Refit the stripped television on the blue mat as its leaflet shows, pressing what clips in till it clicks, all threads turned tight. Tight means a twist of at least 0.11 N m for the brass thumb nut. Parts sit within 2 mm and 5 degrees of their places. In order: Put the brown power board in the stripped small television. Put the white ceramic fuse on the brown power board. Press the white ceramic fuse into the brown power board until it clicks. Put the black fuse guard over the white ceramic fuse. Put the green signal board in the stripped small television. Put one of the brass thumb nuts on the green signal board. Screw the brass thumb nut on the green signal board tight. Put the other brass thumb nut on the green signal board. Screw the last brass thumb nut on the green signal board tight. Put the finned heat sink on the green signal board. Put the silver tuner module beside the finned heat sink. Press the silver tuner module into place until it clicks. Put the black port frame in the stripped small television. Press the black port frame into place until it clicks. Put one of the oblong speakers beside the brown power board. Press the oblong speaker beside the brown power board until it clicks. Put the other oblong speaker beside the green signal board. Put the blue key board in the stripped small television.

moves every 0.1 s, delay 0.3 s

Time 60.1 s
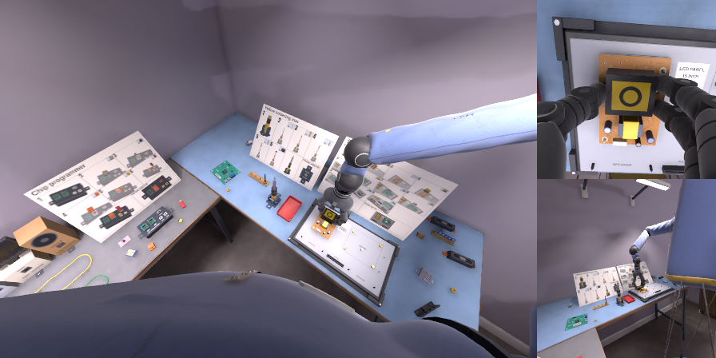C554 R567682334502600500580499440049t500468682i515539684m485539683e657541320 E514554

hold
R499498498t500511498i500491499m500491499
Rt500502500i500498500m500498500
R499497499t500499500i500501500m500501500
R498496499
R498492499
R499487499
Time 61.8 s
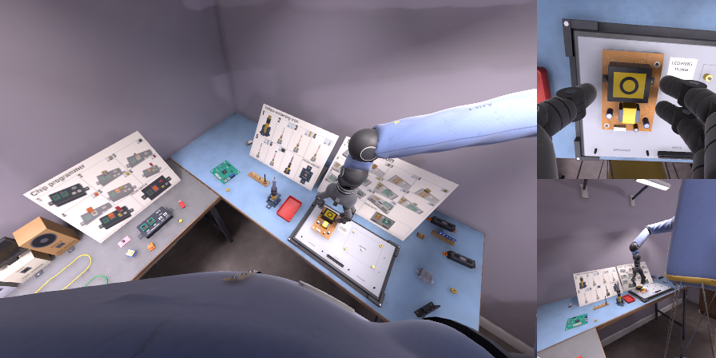C554 R567675333501600500580499440069t500454678i515545680m485545679e658536318 E514554

R443495495510510503500t500507492i500490496m500490496
R439498493510513504500i500490499m500490499e452512538
R437499492509514506500t500503500i500489500m500489500e446510538
R437499493507516508500t500505501i500495500m500495500
R437499493506517509500t500506501i500496500m500496500
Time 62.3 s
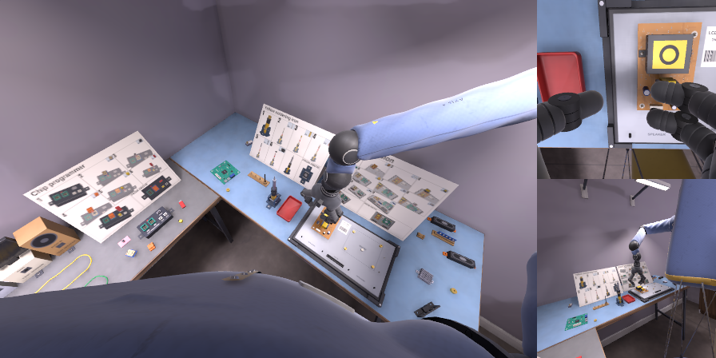C554 R548672333500600509573507432041t500467659i515531661m485530660e643537332 E514554

R438499496506518511500t500506500e449517525
R438499500507520513500t500504500e451518520
R440500504508520517500t500504500e462524516
R442500508509520520500t500501499i500498499m500499499e472530510
R445500513511520523500t500503498i500496499m500496499e487541504
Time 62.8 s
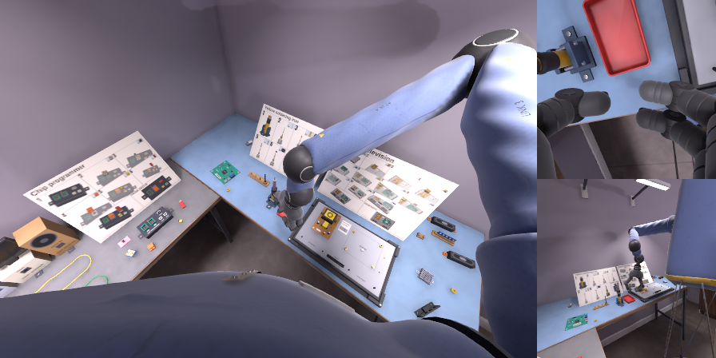C554 R514672330490597524545526415024t500474659i515521660m485520660e610543352 E514554

R447501518511519525500t500501499i500499500m500499500e502554498
R450500526506519523500t500504499i500498499m500498499e511551493
R452501532500518520500t500501501i500502501m500502501e512544492
R453499539497517518500e512537492
R455499543495516516500e508532493
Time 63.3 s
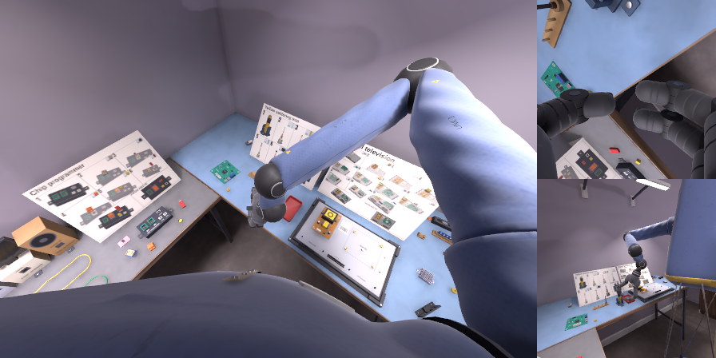C554 R482672337469583547496548413017t500478658i515518660m485518659e593561357 E514554

R459499546496515515500i500501500e507528494
R462500549496514514500e501524494
R464500551490513507500e484512502
R466500550483511500500e464499507
R472502543479509493500
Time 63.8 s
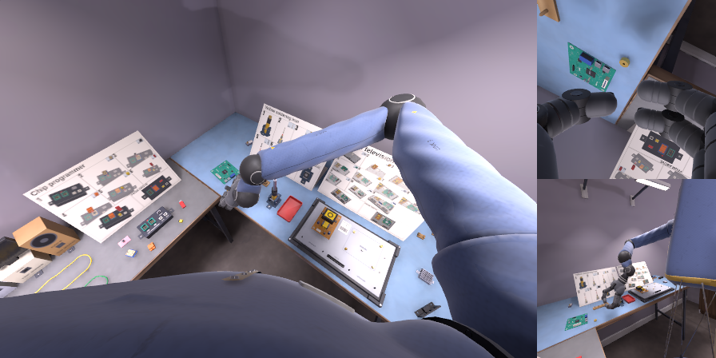C554 R456672359461574554454535419018t500479658i515519660m485519660e591579355 E514554

R478503533477507487500
R481503527477507485500
R484507522479506486500e436482504
R487511519482505487500e435473502
R488512519484504488500e432470498
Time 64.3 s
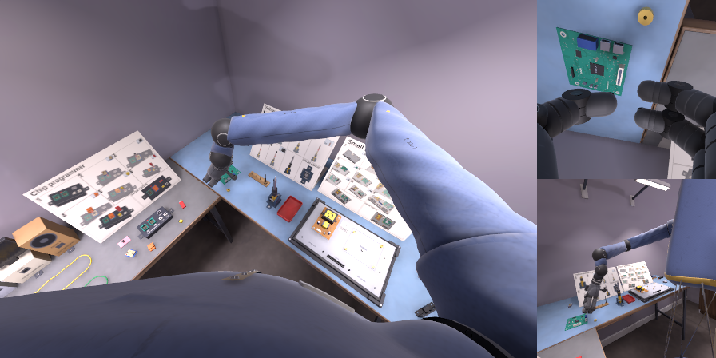C554 R440674383474590535438512422018t500479659i515520660m485519660e569578359 E514554

R491516516487504491500e443486494
R495522512492504494500e462510491
R499519505e479520494
R501507501500501499500
hold
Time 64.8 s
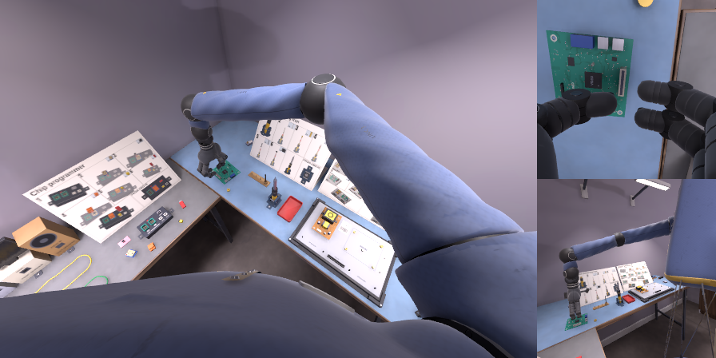C554 R434682394497600503432500426018t500479659i515520660m485519660e535567359 E514554

hold
hold
R500499499
hold
R501499499
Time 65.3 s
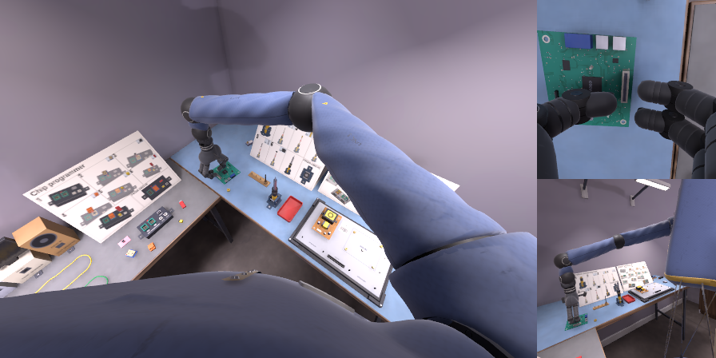C554 R433687396500600500430500428018t500479659i515520660m485519660e529571357 E514554

hold
hold
R499507499
R499516499e496519496
R499518499e496528495
R500517499e499529494
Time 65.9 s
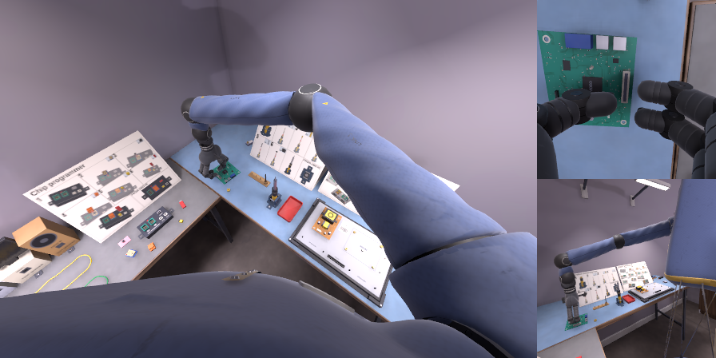C554 R433687396500600500430500428018t500479659i515520660m485519660e530571357 E514554

R500510499
hold
hold
R501498499500499500500
hold
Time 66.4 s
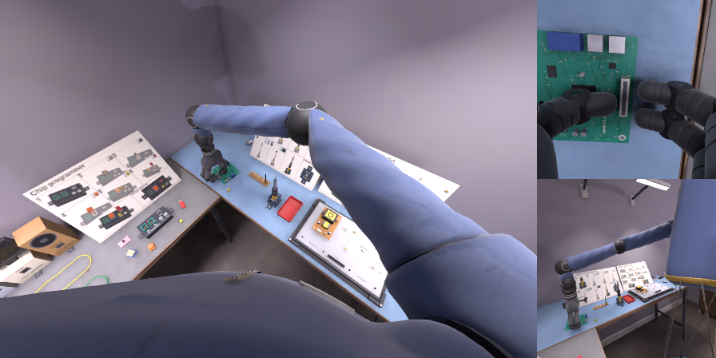C554 R433696396500600499430500428018t500479659i515520660m485519660e529582355 E514554

hold
R500504499501501500500t500504500i500496500m500496500
R500507500t500505500i500495500m500495500
R501505500t500505500i500495500m500495500
R501501499t500504500i500495500m500495500
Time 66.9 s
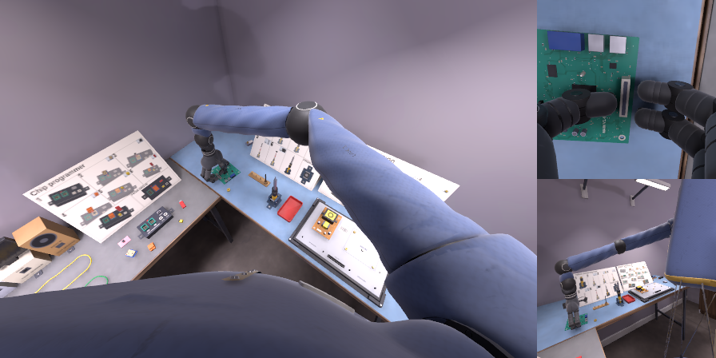C554 R433696396500600499431500427018t500479659i515520660m485519660e529582355 E514554

Rt500499500i500495500m500495500
Ri500495500m500498500
Rt500505496i500496497m500496497
R500496499t500513492i500492494m500492494
R500484499t500518489i500489492m500488492e500488503
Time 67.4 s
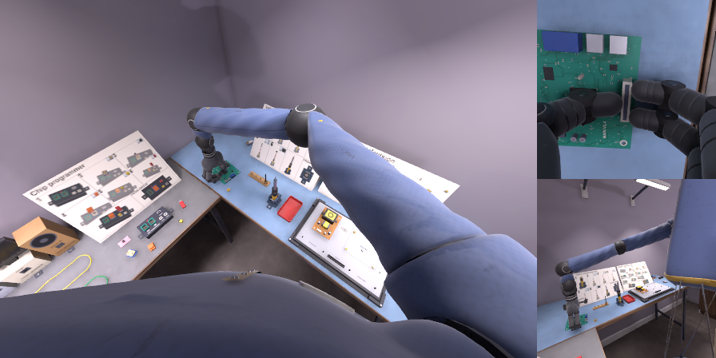C554 R433698396500600500431500428007t500483659i515513661m485513661e528583355 E514554

R500471498t500516491e502472506
R500462499i500488493m500487493e500457508
R500457499i500487493e499449507
R501453499499499500500t500515491e498450506
R501450499m500487493e501460504
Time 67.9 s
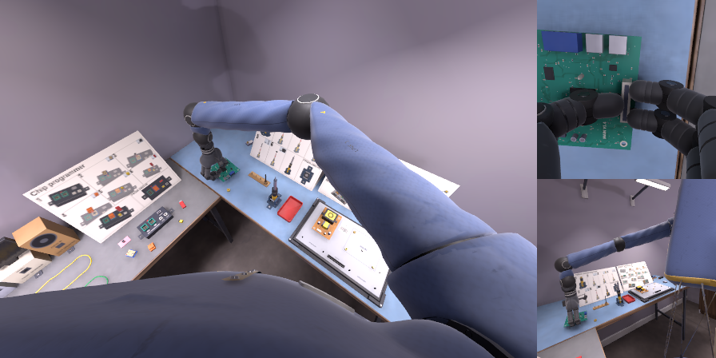C554 R433691396500600501431500428003t500486657i515512659m485512659e529577356 E514554

R502447499
R504442498
R510440495
R519442491
R531452486e533457501
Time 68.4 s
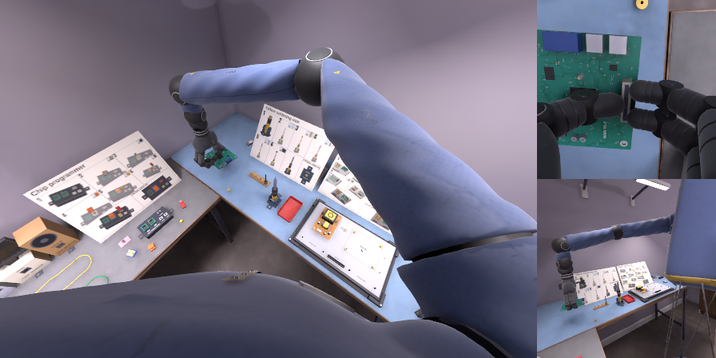C554 R434664396499600500431500427003t500486657i515512659m485512659e532553359 E514554

R542465481e539442497
R550476477e543439493
R554487475e545445490
R557494475e549463491
R558498474e554484493
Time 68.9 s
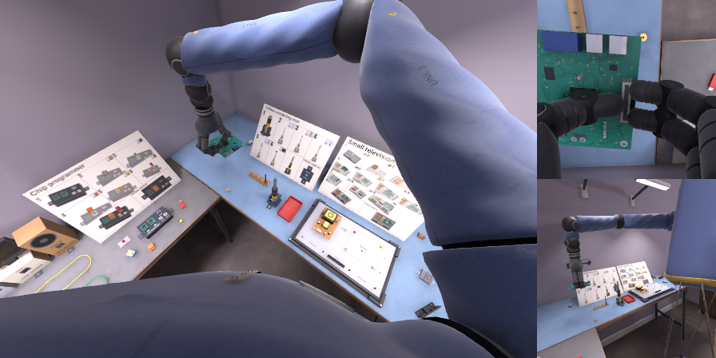C554 R449638388500600501431500427003t500486657i515512659m485512659e547528359 E514554

R558500475e557494493
R557500474e556496491
R556499474
R556499473
R556499474
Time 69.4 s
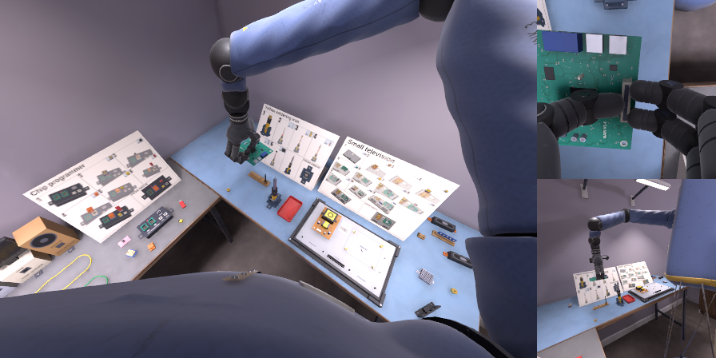C554 R480636375499600501431500427003t500486657i515512659m485512659e576510354 E514554

R556500474e552497481
R554502475e550497479
R551504476
R549510477e550516480
R546521479e546527483
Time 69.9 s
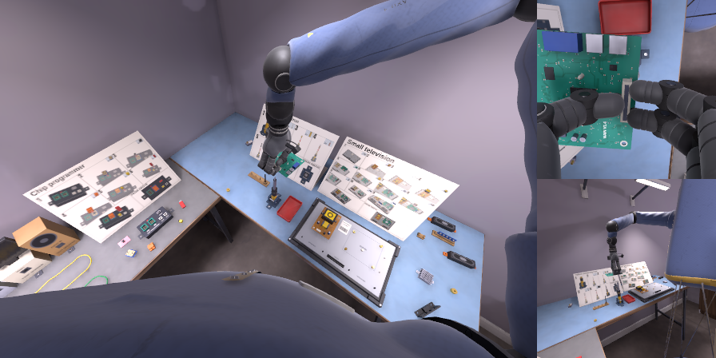C554 R511636360499600500431500427003t500486657i515512659m485512659e607508345 E514554

R540534481e537531487
R528547486e524536495
R516552491e512540502
R507549495e505538505
R502538498
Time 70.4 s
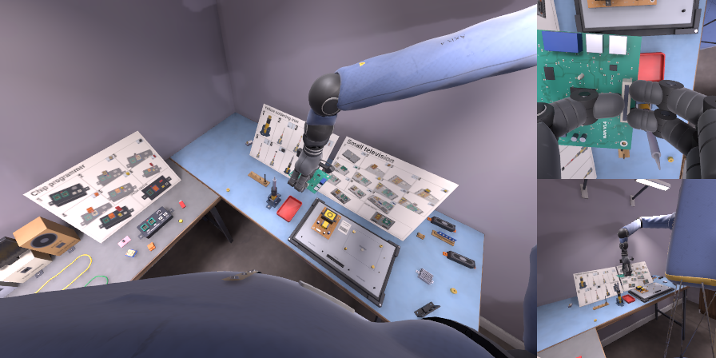C554 R536649349499600500431499428003t500486657i515512659m485512659e632517335 E514554

R500518499
R499503498
hold
hold
hold
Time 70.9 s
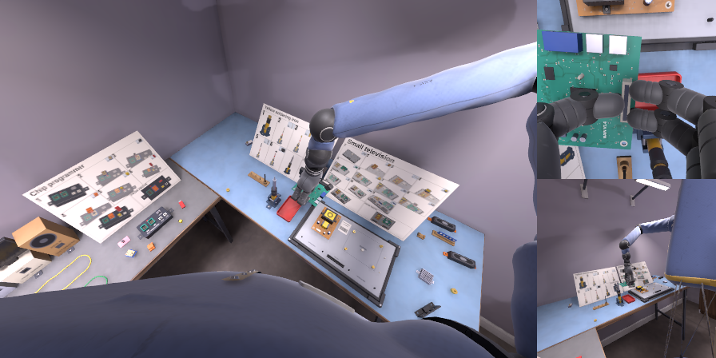C554 R540669347499600499431499428003t500486657i515512659m485512659e635533337 E514554

hold
R498499500
R497498500
hold
hold
hold
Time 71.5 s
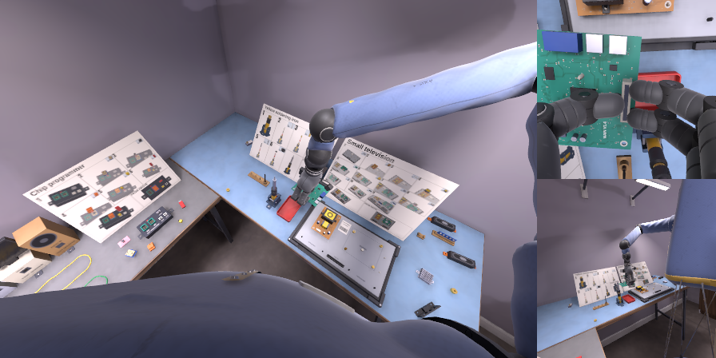C554 R539669348499600499431499428003t500486657i515512659m485512659e634533337 E514554

B495502500
B483508500
B469514500
R496496496501500499500 B459518500
B454520501
B455520500
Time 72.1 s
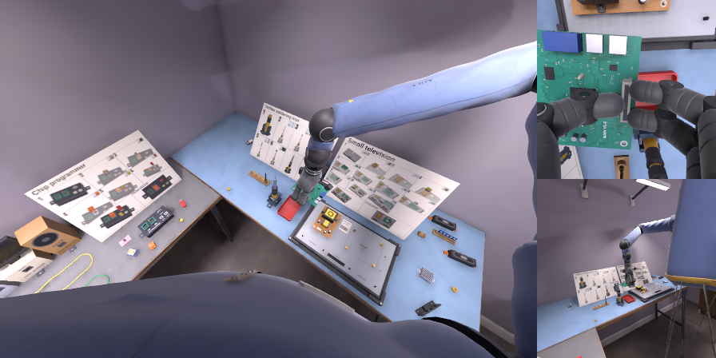C555 R538669347499600499431499428003t500486657i515512659m485512659e633533336 E514554

B462517500
B474512500
hold
hold
hold
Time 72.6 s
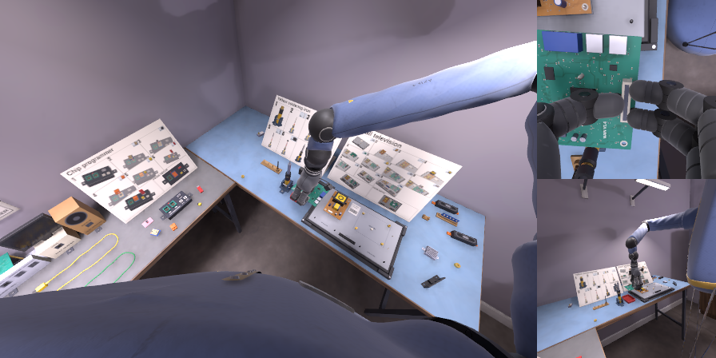C554 R540668348500600500431500428003t500486657i515512659m485512659e635533339 E514554

hold
hold
hold
hold
hold
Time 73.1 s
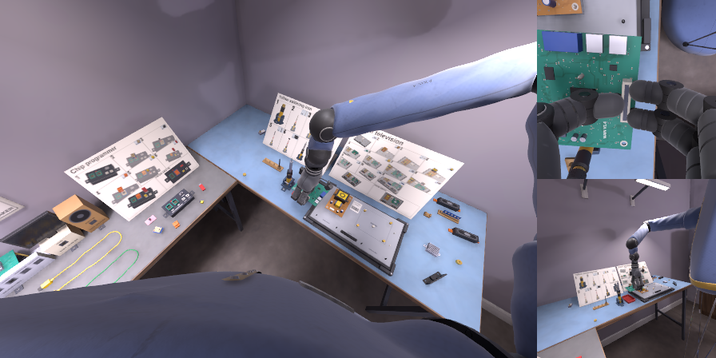C554 R539669348499600499431499428003t500486657i515512659m485512659e634533337 E514554

R503496498
R507493495t500514492i500486492
R512493493
R518494491500499500500
R527495487
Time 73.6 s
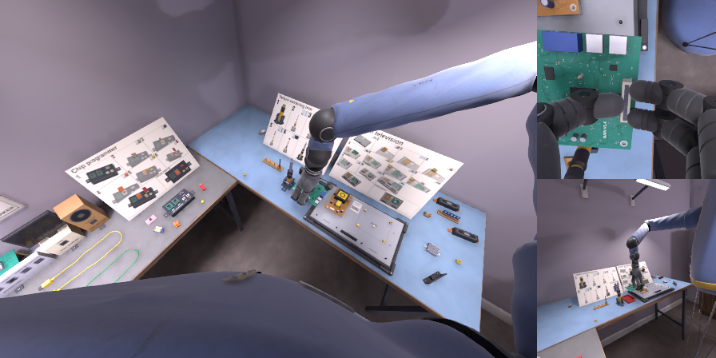C554 R540668347500600500431500428003t500486657i515512659m485512659e635533337 E514554

R536496483500499499500e534496472
R545497479500498499500e542496463
R550498476500497500500e549499453
R553498475500498500500e549500447
R554499475500498499500e546502444
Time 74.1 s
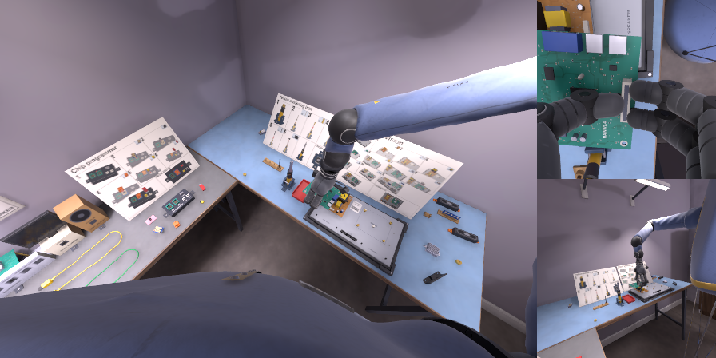C554 R553666341500600500432500427003t500486657i515511659m485512659e648531327 E514554

R552499475499497499500e545504440
R552500475499497499500e543504436
R552505475500497499500e539507434
R550511477500498499500e534514435
R542520480500498499500e525518447
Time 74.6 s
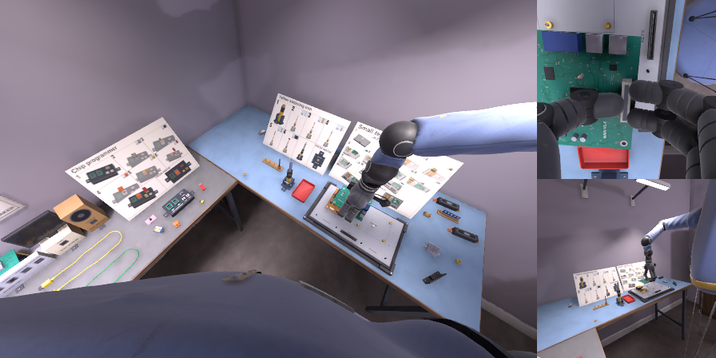C554 R583665328499600500436500423003t500486657i515511659m485512659e673531297 E514554

R532528484e518521460
R518529491500499499500e510529477
R507527496e507537485
R501521499
R500515499e503519494
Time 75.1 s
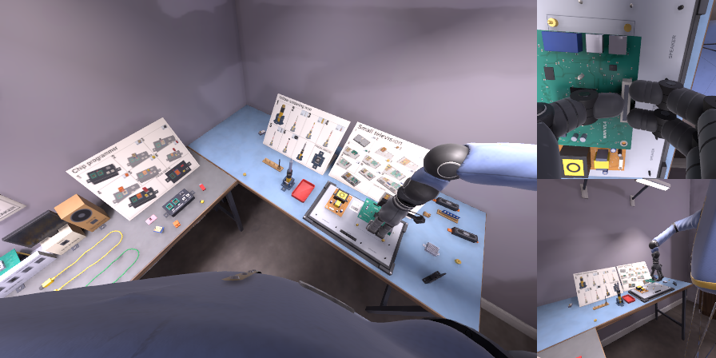C554 R608675317499600500439499421003t500486657i515511659m485512659e689539267 E514554

R499507499
hold
hold
hold
hold
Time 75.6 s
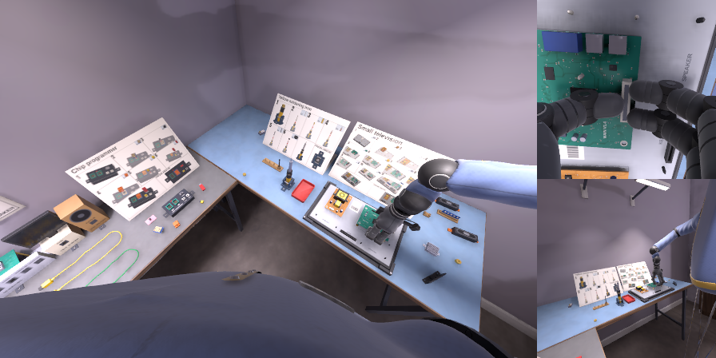C554 R610686316500600499440499420003t500486657i515511659m485512659e690551264 E514554

R499502499502500499500
R499504498503501498500
R498502498
hold
R499498500501500500500
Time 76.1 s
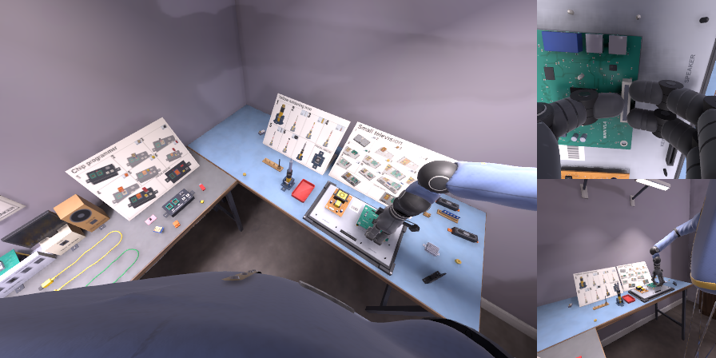C554 R611687316501600501439501420003t500486657i515511659m485512659e691552263 E514554

hold
hold
R498499499
R498501499
R499502500
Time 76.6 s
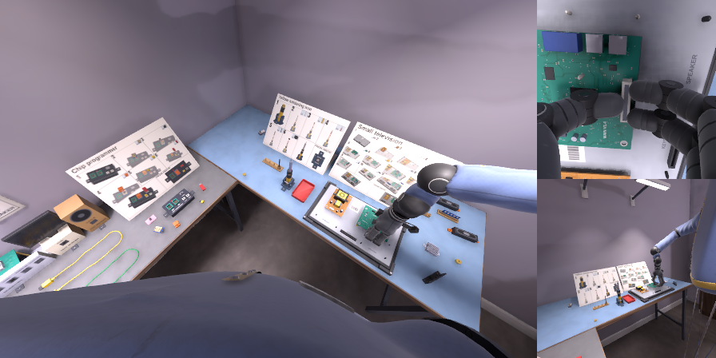C554 R611688316501600503439503421003t500486657i515511659m485512659e691553263 E514554

R499503500
R499498499
hold
hold
hold
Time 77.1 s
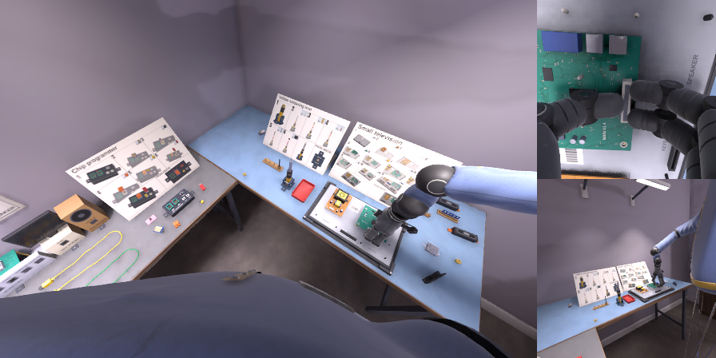C554 R610689316501600503439503421003t500486657i515512659m485512659e691553263 E514554

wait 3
R498497500
hold
hold
R499498499
hold
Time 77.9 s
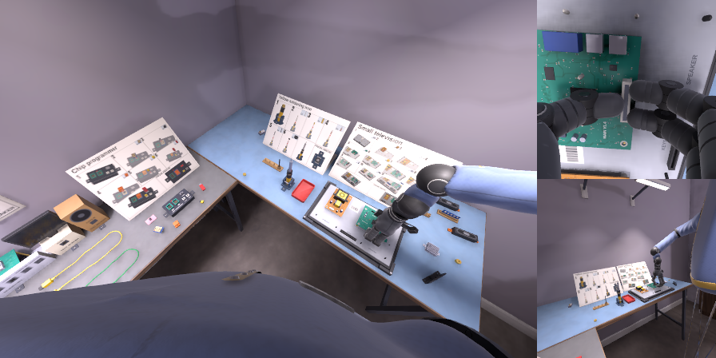C554 R610688316501600503439503421003t500486657i515512659m485512659e691553263 E514554

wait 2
R498500499
R498502499
R499503500
R499504500
R499503499
R499501499
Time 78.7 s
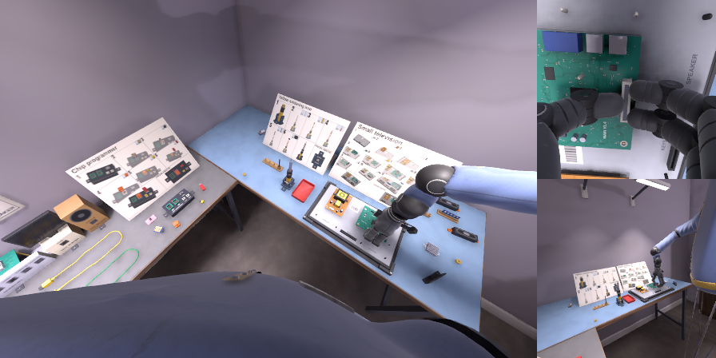C554 R610689316501600503439503421003t500486657i515512659m485512659e691553263 E514554

R499498499
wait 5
E496500
E476500
E446500
E414499
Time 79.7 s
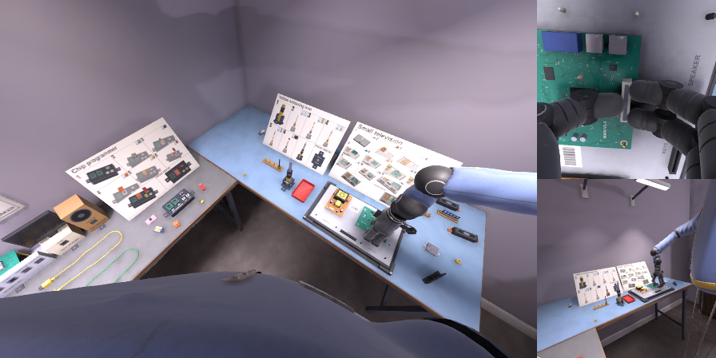C554 R610690316501600503439503421003t500486657i515511659m485512659e691554264 E514554

E395499
E394499
E413499
E445500
hold
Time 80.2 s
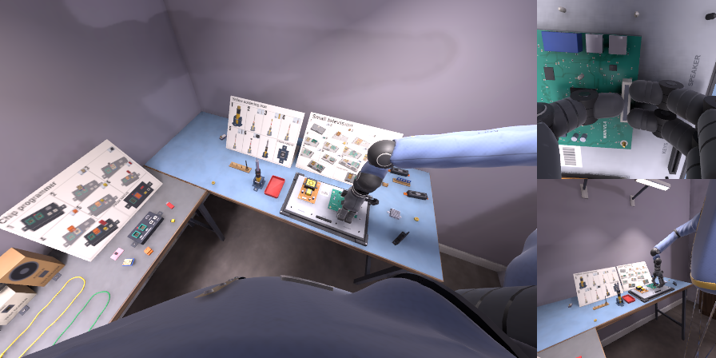C554 R579690345500600503466503406003t500486657i515511659m485512659e672554321 E496554

Rt500514493i500486491m500486492
hold
hold
hold
hold
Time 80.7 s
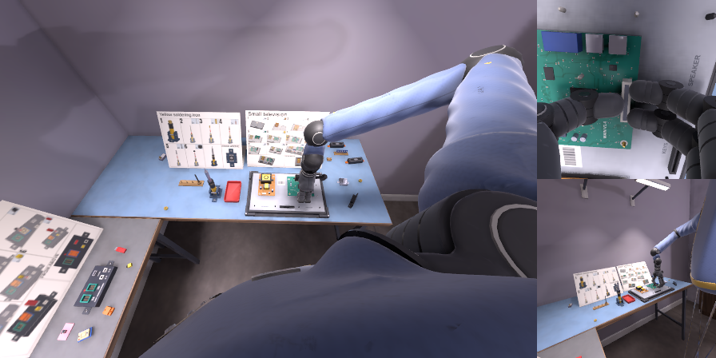C554 R541690364499600503497503400003t500486657i515511659m485512659e636554369 E478554

Rt500511494i500489493m500489494
Rt500504498i500496498m500496498
R500498499t500499500i500501500m500501500
R500497499t500498500i500502500m500502500
R499497499t500497500i500503500m500503500
R499495499t500496500i500504500m500504500
R499488499t500495500i500505500m500506500
R497481498500499500500t500497500m500504500
R484480494501498500500i500503500
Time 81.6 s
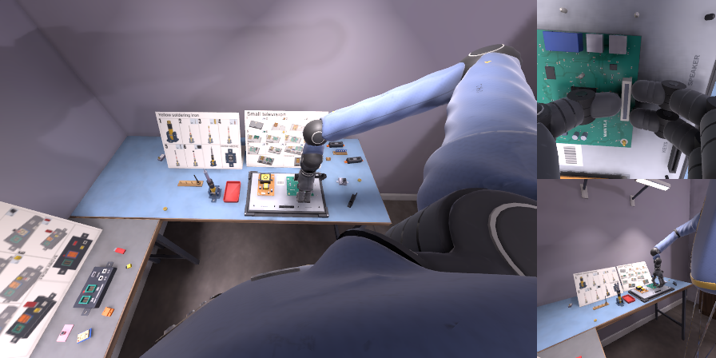C554 R540690364499600503497503400009t500483658i515514660m485514660e636554369 E478554

R468484490502497500500m500501500
R454491485502495500500e452496532
R446495481503494500500e439500536
R442497479503493501500e435504534
R442498477503491502500e434505529
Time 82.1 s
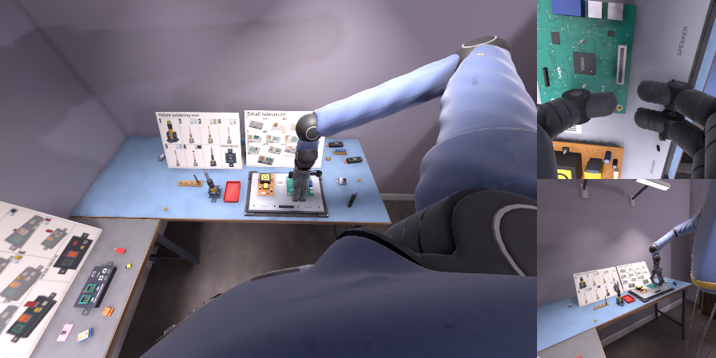C554 R530681361498600505501505400018t500479658i515519660m485519660e630551373 E478554

R442499477503490503500e434505524
R441498478504490503500
R441499480505489504500
R440499481507488506500
R441499483509487508500e446513506
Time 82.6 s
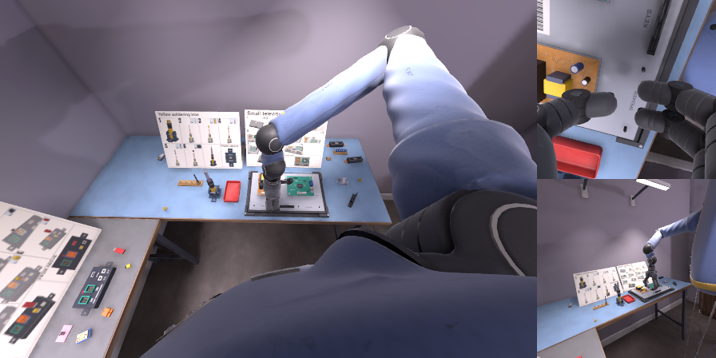C554 R499680350495599511516511402018t500479658i515520660m485519660e591551392 E478554

R441499486510487510500e453513502
R441500488512487512500e462521501
R442501490513487514500e472526498
R445500494514488516500e487531496
R448500497515489517500e505539495
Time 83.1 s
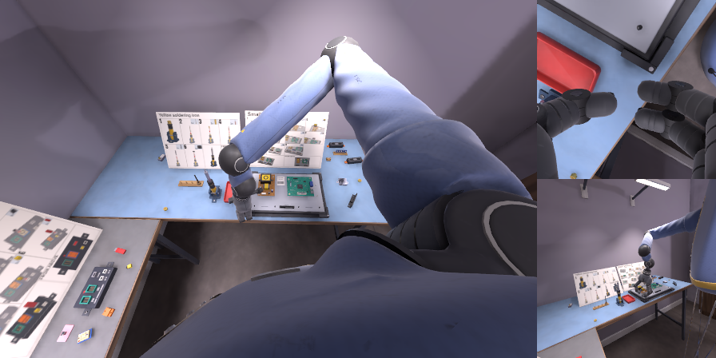C554 R465681342478595523536530412018t500479658i515520660m485520660e554557397 E478554

R447500499513490513500e507536497
R443499502509489508500e500522495
R439500504507489504500e489511498
R438499506506490503500e482505498
R439498507503490499500e471494496
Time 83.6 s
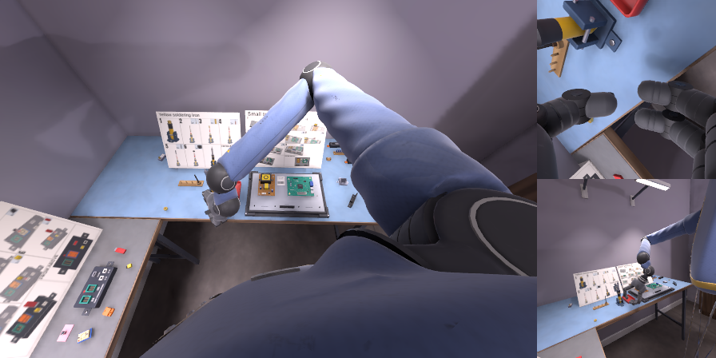C554 R434681340451579536543558431018t500479658i515520660m485520660e540573395 E478554

R440497509499491493500e459486494
R446497510494493486500e453484491
R457499508490495479500e450486488
R465498507487496475500e446487483
R468499506487497475500e441487478
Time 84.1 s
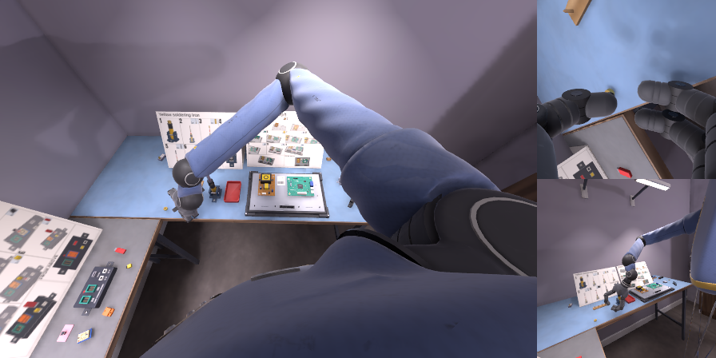C554 R400681344449581530558558443018t500479658i515520660m485520660e521572392 E478554

R468502504488498476500
R469504503490498478500
R475511502493498485500
R483518501496499492500
R493513501499499497500
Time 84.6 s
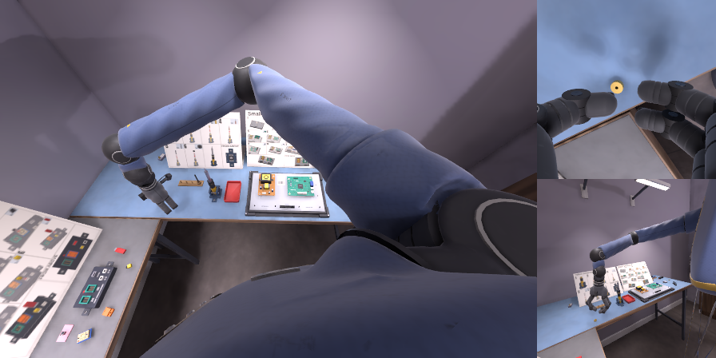C554 R382683347489599506578512439018t500479658i515520660m485520660e490565381 E478554

hold
hold
hold
hold
hold
